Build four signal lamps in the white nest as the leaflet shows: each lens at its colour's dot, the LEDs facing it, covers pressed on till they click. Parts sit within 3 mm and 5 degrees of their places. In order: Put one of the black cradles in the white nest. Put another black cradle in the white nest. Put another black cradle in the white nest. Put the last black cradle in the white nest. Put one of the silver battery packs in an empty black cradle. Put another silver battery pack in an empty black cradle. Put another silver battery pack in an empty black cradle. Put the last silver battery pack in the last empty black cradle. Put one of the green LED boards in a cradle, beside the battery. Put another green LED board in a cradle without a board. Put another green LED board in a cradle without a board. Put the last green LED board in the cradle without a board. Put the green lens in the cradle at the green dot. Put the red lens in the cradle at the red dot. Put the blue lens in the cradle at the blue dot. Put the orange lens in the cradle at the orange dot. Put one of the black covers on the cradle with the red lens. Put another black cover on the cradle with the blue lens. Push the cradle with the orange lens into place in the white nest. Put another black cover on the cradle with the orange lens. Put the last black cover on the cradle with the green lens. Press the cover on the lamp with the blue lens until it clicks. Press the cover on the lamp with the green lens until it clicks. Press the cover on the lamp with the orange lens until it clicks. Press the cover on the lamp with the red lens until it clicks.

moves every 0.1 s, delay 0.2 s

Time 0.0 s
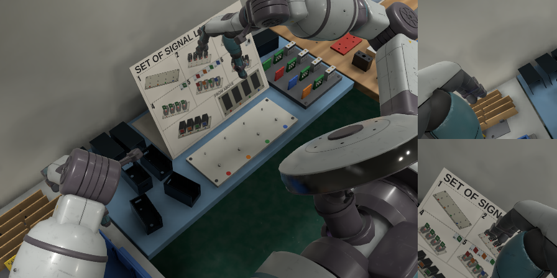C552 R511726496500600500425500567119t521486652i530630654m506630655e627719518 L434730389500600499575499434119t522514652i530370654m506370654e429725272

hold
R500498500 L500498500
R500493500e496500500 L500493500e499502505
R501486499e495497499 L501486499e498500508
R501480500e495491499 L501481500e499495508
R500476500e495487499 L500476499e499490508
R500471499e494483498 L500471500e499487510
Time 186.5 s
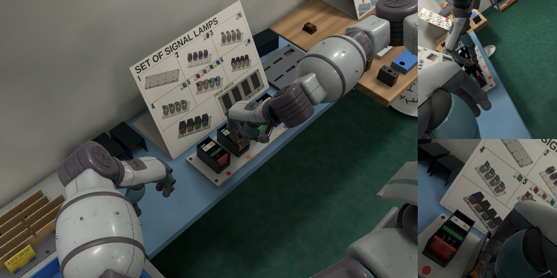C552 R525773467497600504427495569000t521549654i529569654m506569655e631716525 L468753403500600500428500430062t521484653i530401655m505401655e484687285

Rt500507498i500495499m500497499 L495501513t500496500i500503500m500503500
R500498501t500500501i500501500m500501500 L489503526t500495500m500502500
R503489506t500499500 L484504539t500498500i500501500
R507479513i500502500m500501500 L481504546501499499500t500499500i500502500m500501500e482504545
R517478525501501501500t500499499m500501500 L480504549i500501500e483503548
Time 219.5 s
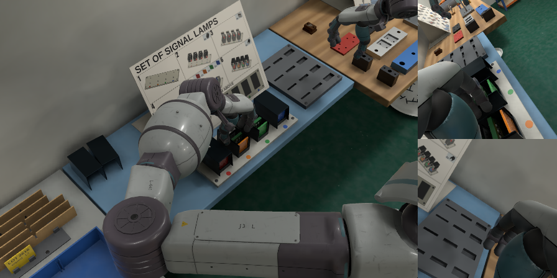C552 R607753539500600500431500572062t522517653i530599654m506599655e738678510 L521775472500600499428499430055t521480653i530405654m506405655e472698351

L468479482501502501500e498493475
L458486478502502501500i500499500e499497470
L455494476502502501500e500499470
L454500475501503501500e500499472
L455500477501503502500
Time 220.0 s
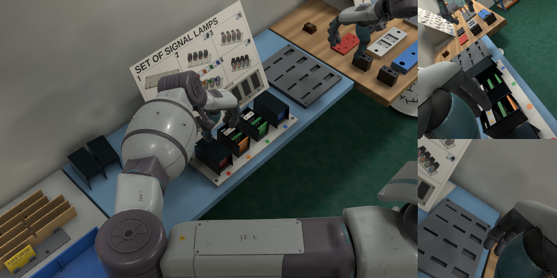C552 R607753539500600500431500572062t522517653i530599654m506599655e738677509 L507764465498600502427500432060t521482653i530402655m506402655e471693341

L454500479501502502500
L453499480501502502500
L451500483501502502500e502501487
L451501487501502502500e501499494
L450500493502502502500e500499500
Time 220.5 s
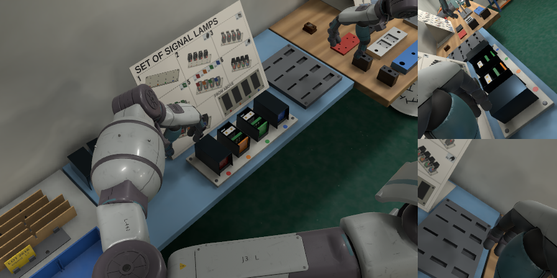C552 R607753539500600500431500572062t522517653i530599654m506599655e739678509 L482764453495600505423500436060t521482653i530402655m506402655e471694328

L450501498502502502500e499501508
L450499504501502502500e498502518
L451500509501503502500e498503525
L451502513501502502500e498503531
L452503516502502502500e499504536
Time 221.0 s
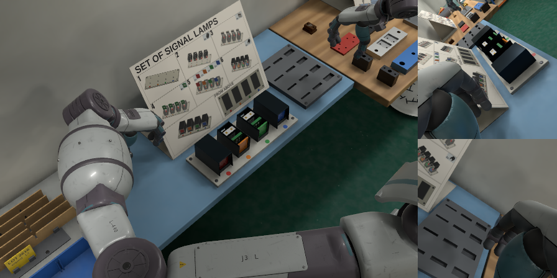C552 R607753539500600500431500572062t522517653i530599654m506599655e738678510 L452764452493599510420500440061t521483653i530402655m506402655e471695332

L456507517502502502500e501505538
L462513515501502502500
L474518510
L487519506500500502500
L495512503
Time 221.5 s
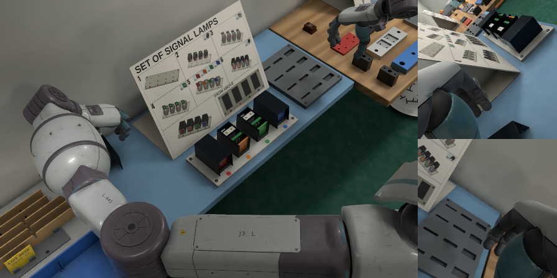C552 R607753539500600500431500572062t522517653i530599654m506599655e738677510 L431769459493599513418502443061t521483653i530402655m506402655e472699351

L499504501
hold
hold
hold
hold
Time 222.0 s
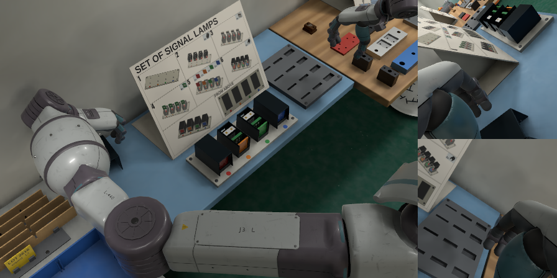C552 R607753539500600500431500572062t522517653i530599654m506599655e738677510 L429772460491599513418500443061t521483653i530402655m506402655e472700352

L503503501500499500500
L505507501
L504509501500499501500
L502508501
L501506501
L501506501
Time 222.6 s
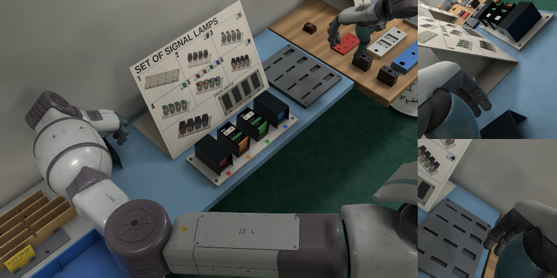C552 R607753539500600500431500572062t522517653i530599654m506599655e738677510 L431775460490599513419500442061t521483653i530402655m506402655e472701351

L502506502
L504506503
L505506505
L506506505t502498500
L507506505501500498500e500501501
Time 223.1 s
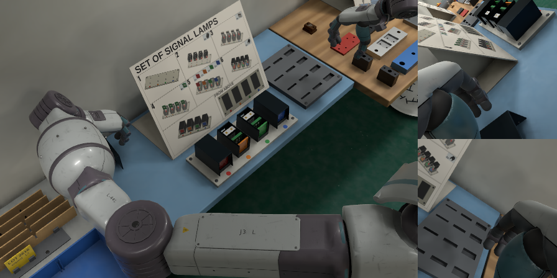C552 R607753539500600500431500572062t522517653i530599654m506599655e738677510 L432775461489599512419498441062t520484653i530402655m506402655e472702351

L507505505
L505504504
L504503503t503500501
Lt504499501
L501502501
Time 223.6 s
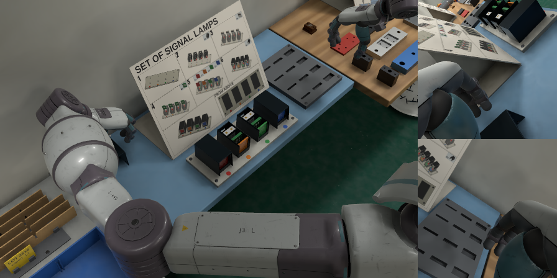C552 R607753539500600500431500572062t522517653i530599654m506599655e738678510 L435776464490599512419499441062t520484653i530402655m506402655e472702352

L500501499t504497500
L498499498t504496500
L495499496
L494500495t503497500
L496500497t499500500
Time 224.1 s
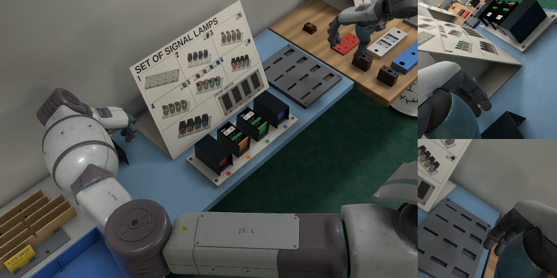C552 R607753539500600500431500572062t522517653i530599654m506599655e738678510 L435775464490599513419500441061t523483654i530402655m506402655e472702352

L498500499
Lt498501500
hold
L500500500500499500500t499501500
L498504498500494500500
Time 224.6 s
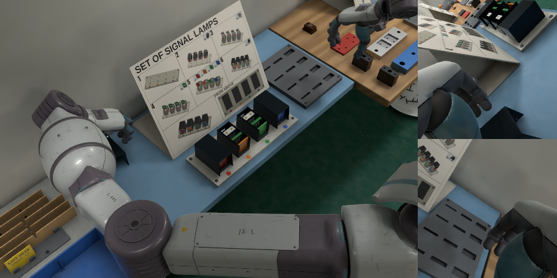C552 R607753539500600500431500572062t522517653i530599654m506599655e738678509 L434776462491599513419500441060t522482653i530402655m506402655e472702352

L497508497500490500500
L497511497500492500500
L497511498500496500500i500501500m500501500
L498507499t500496499i500504499m500502499
L499503499t500491499i500506499m500503499
